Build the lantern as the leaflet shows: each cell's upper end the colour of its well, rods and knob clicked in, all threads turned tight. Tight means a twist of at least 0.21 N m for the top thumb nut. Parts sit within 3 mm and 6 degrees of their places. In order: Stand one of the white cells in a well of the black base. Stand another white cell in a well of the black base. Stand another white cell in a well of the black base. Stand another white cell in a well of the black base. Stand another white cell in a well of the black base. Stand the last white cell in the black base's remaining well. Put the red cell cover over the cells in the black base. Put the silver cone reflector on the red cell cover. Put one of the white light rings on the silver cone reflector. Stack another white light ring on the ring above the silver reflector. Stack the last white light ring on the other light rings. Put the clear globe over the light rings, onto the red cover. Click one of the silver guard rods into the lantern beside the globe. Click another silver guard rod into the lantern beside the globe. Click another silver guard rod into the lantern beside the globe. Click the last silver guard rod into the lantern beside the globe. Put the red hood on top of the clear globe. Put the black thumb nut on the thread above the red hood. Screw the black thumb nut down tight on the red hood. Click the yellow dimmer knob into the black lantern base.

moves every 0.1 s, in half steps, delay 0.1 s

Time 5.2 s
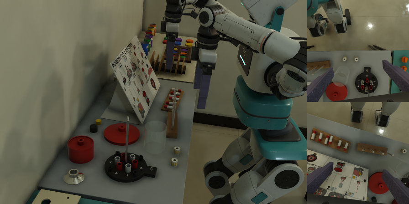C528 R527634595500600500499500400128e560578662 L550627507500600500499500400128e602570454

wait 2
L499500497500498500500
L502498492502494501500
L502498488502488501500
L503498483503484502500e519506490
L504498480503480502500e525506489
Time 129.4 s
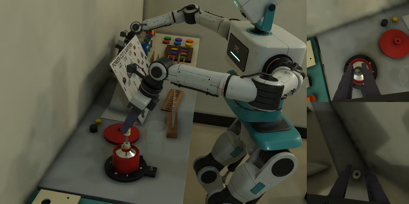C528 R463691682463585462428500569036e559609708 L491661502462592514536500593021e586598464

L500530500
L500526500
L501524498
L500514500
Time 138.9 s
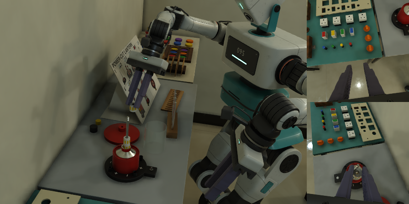C528 R496639506473585454414500551020e527591610 L549644415460592506513500599030e635599454

R482502470
R484508471
R490512481
R493516492
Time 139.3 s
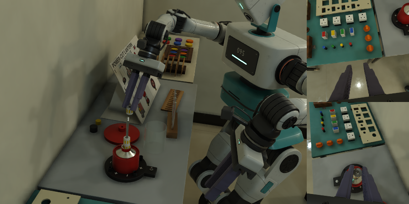C528 R493640501474585454414500551020e530593604 L549644415460592506513500599030e635599454

R497522496
R500536500
R500550500
R500560500
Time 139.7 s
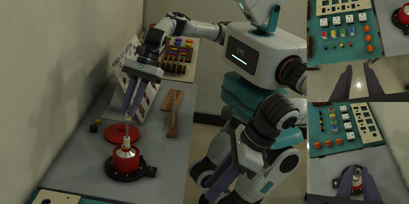C528 R492645500473585454414500551020e530596603 L549644415460592506513500599030e635599454

R500562500
R500550500
R500536500
R500528500
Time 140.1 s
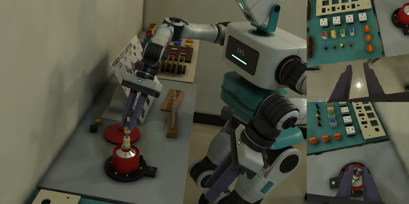C528 R492658500473585454414500551020e528601604 L549644415460592506513500599030e635599454

R500524500
R500514500
hold
hold
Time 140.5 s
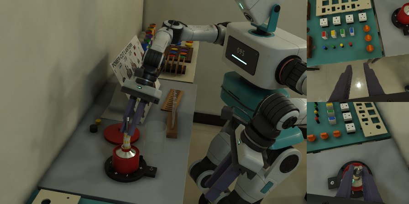C528 R492663500473585454414500551020e527604604 L549644415460592506513500599030e635599454

R499500502500500500510
hold
R500500500
hold
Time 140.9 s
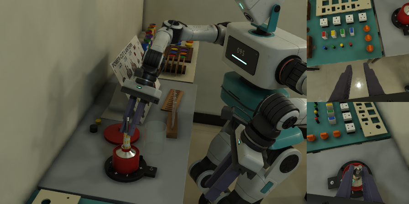C528 R492663500473585454414500551020e527604604 L549644415460592506513500599030e635599454

hold
hold
R501498503
R507490513
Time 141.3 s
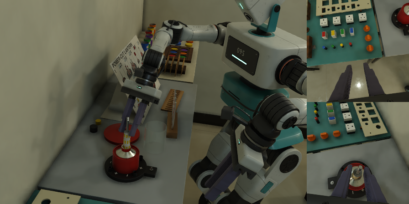C528 R492663500473585454414500551030e527604604 L549644415460592506513500599030e635599454

R514478524
R524462534
R534452537e490452543
R539446533e496452532
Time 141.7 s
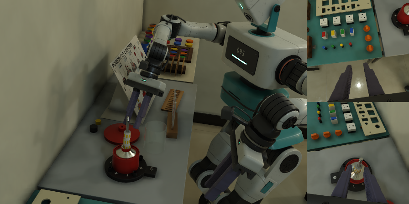C528 R496657506473584454414500551030e525600610 L549644415460592506513500599030e635599454

R541444525
R537452516
R526464510
R513482505
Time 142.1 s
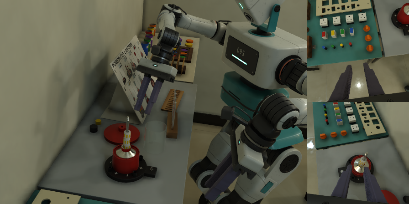C528 R504646511473584454414500551030e525591617 L549644415460592506513500599030e635599454

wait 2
R500500500
B500500499
B500500491
B500500477
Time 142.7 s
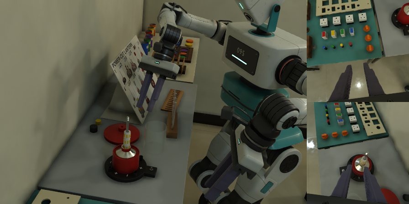C528 R505644511473585454414500551030e525589617 L549644415460592506513500599030e635599454

L496500503 B500500461
R498500503 B500500448
L496500503 B500500438
R499500502 B500500433
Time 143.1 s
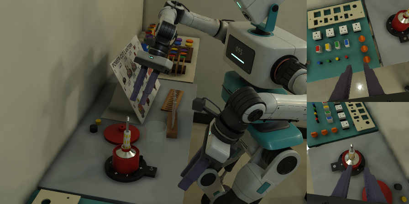C528 R497644525468585457420500560030e529589629 L530644425461591510524500597030e620599454

B500500433
B500500437
B500500446
B500500458
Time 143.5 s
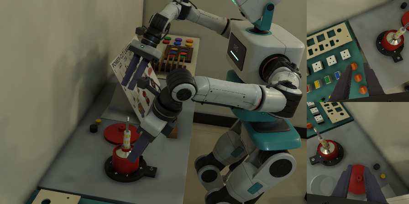C528 R487644554460585464434500575030e538589649 L498644449464592518543500590030e593599459

B500500472
R501500498 L502500497 B500500487
R500500496 L503500495
hold
